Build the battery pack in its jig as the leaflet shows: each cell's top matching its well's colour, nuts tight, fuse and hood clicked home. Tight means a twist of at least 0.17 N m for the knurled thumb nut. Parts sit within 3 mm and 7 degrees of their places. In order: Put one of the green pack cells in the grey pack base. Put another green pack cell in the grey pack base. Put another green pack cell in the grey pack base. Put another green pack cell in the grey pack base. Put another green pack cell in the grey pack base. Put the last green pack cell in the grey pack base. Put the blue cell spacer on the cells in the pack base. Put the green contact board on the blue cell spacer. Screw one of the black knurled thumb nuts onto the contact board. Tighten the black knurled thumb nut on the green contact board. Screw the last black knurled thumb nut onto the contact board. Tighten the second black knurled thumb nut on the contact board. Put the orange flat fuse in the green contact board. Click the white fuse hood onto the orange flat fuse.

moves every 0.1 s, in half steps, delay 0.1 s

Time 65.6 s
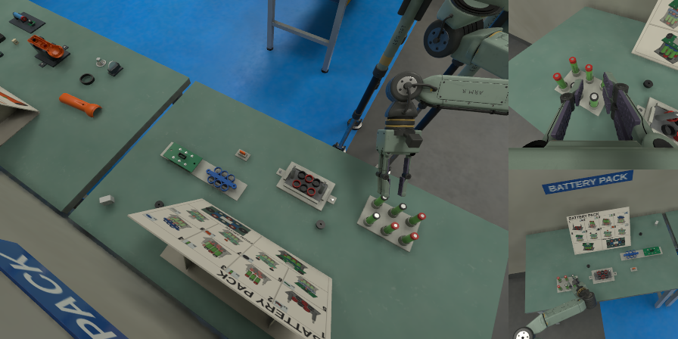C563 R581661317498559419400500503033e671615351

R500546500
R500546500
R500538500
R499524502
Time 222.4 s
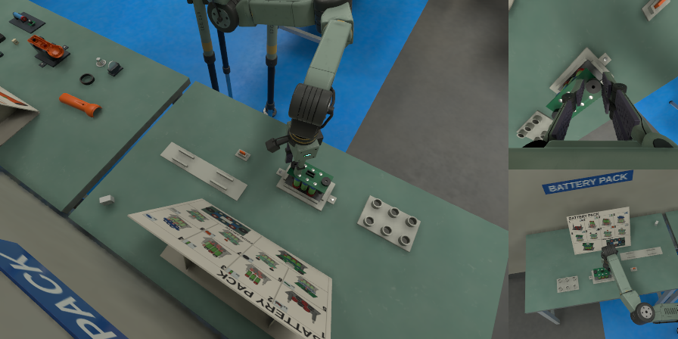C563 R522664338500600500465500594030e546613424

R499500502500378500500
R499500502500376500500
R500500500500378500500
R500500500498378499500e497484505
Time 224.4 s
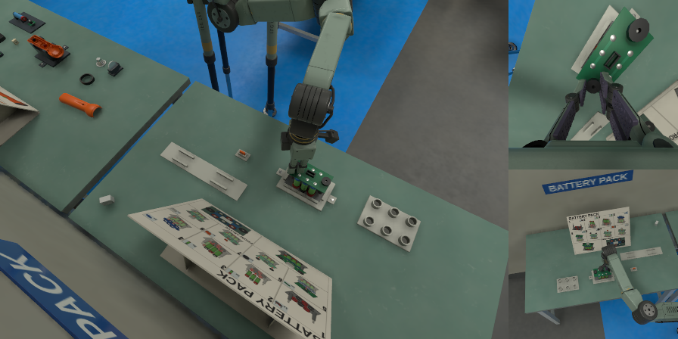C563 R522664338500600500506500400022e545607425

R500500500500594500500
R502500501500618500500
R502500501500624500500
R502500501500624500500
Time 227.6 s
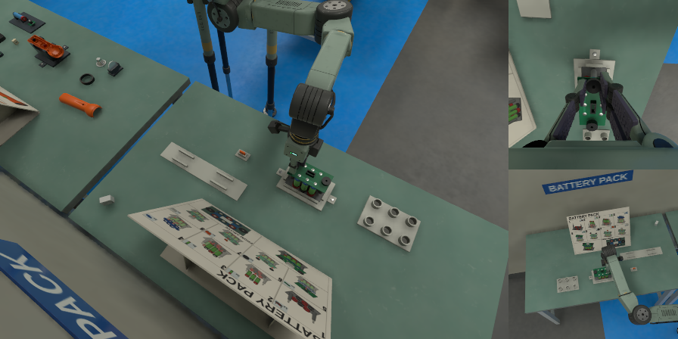C563 R522664338499600499549501587022e548621423

hold
R502500501500508500500
R502500501500516500500
R500500500500514500500
hold
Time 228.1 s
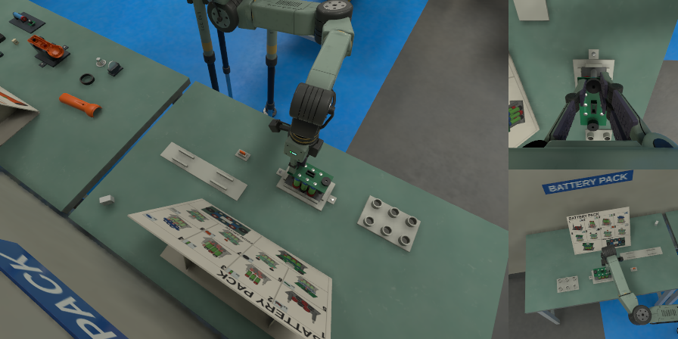C563 R522664338499600499554501584022e548621423

hold
R500500500500504500510
hold
hold
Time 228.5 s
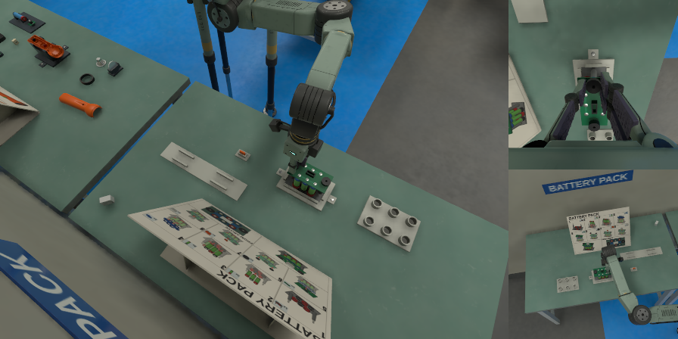C563 R522664338499600500555501583026e548622423

hold
hold
hold
R495472504e496480502
R487450508500496500489e489448505
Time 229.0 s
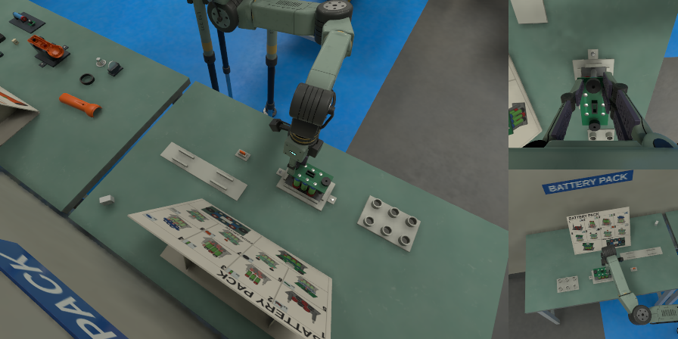C563 R522664338499600500556501583032e548622423

R471454517500482500500e490446510
R461482522500466500500
R463500518502448501500
R474502513502434501500
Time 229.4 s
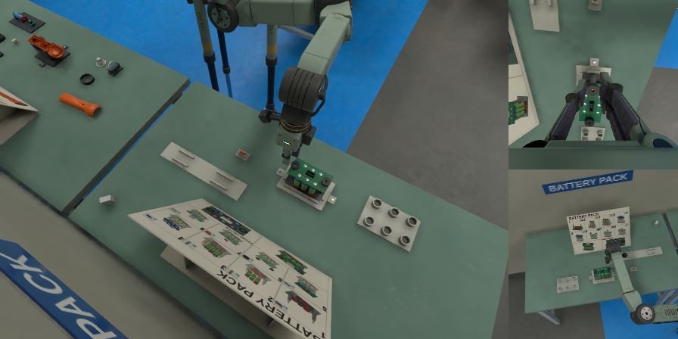C563 R515657341499600499541501591021e547613425

R480504511502428501500
R480504511500428500500
R480506511500428500500
R479506512502428501500
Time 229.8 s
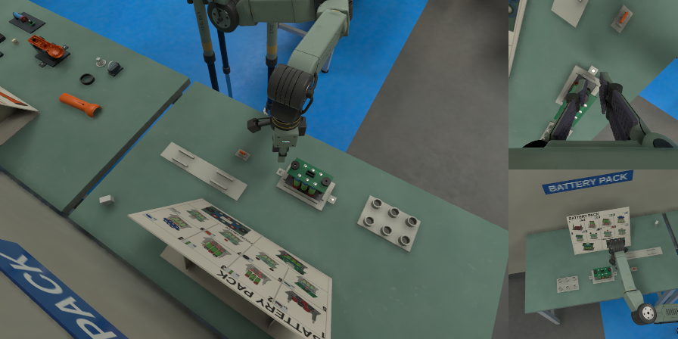C563 R511658343500600500491500600021e546610426

R478508511502428501500
R476508513500428500500
R475508515500428500500e501496506
R475508515500428500500e504508501
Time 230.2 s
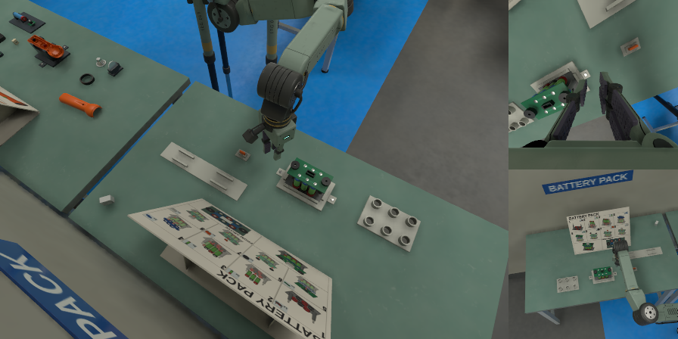C563 R506660346500600500443500582021e545607427

R474510513502428501500
R474510513502428501500e503506499
R476508513500428500500e504512498
R480508511500428500500e503508499
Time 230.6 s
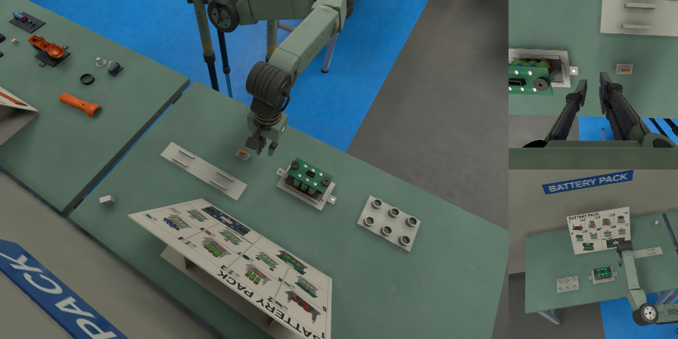C563 R501661349499600500410499544021e546607427

R480508511500428500500e497486505
R480508511500428500500e499496502
R480508511500428500500e504510498
R482508509501428503500e501506498
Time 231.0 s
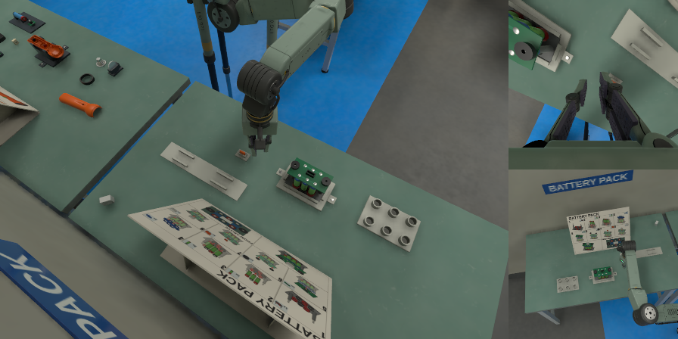C563 R497663351500600500400500494021e546607427

R482508509502428501500e497494501
R483508510500428500500e503508499
R484506509500428500500e502510497
R483510510500430500500
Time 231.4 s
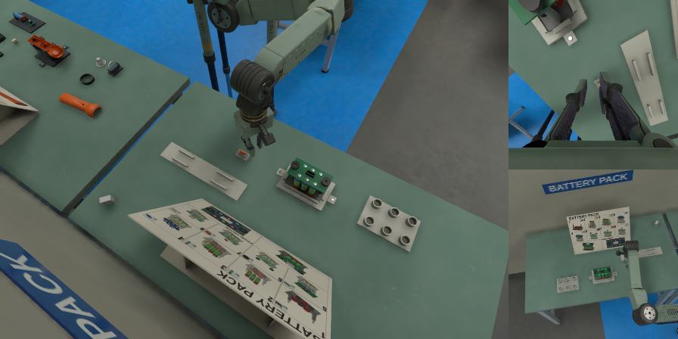C563 R493665353500600499417499445021e546608427

R469516517500442500500e496496495
R453524526500452500500e501518488
R457528524500468500500e502524487
R469528517500478500500
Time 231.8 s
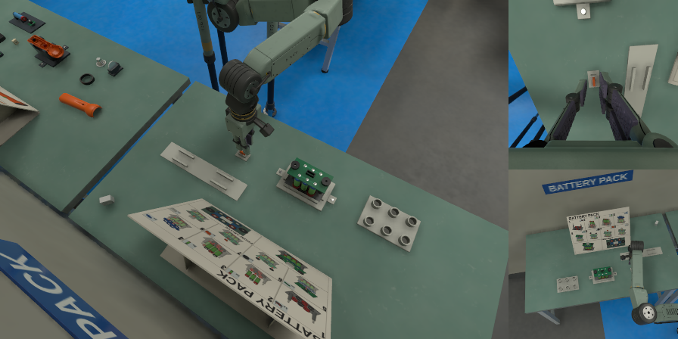C563 R486669357500600499444500417021e546609426

R484516509
R495506504502496501500
hold
R500500500
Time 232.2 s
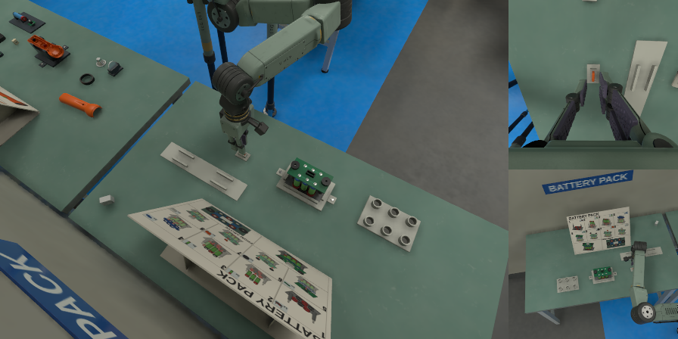C563 R483671359500600500450500413021e546611424

R500504500
R501520498500502500500
R501538498500504500500
R501544498
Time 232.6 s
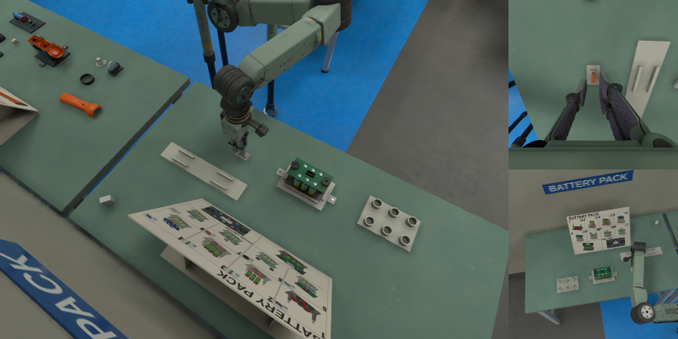C563 R484674359500600500450500414021e546612424

R500538500
R500522500
hold
hold
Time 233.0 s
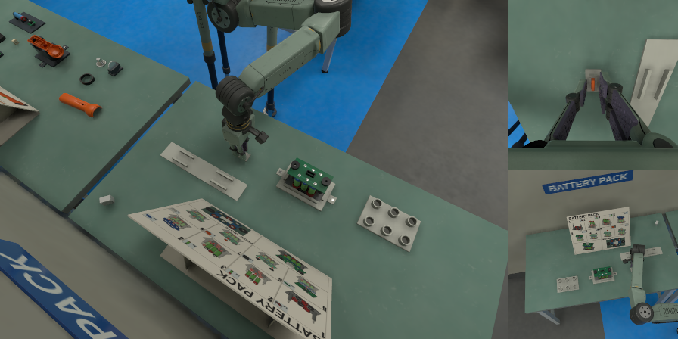C563 R484681359500600500449500414021e547615423

R500500500500500500479
R500500500
hold
hold
hold
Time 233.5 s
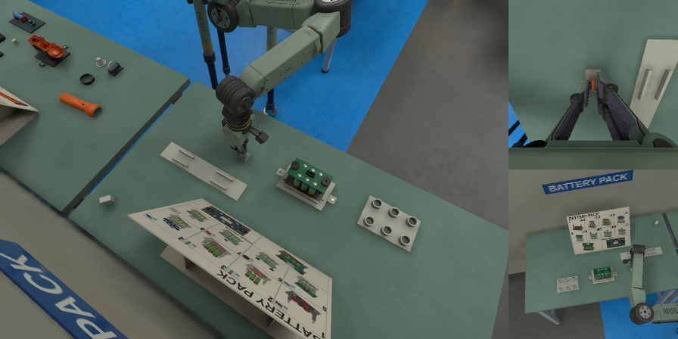C563 R484681359500600500449500414007e547615423

hold
hold
hold
hold
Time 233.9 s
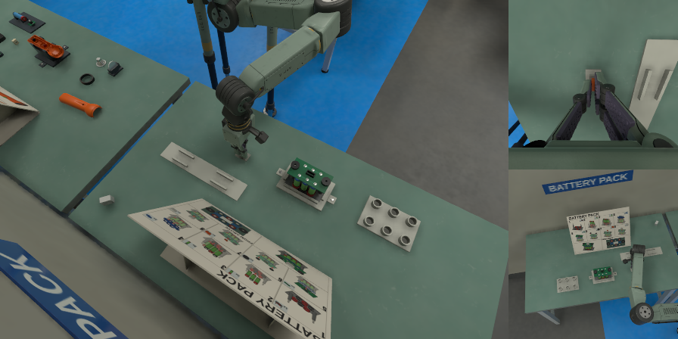C563 R484681359500600500449500414004e547615423

hold
R500472500
R504442498
R525424485
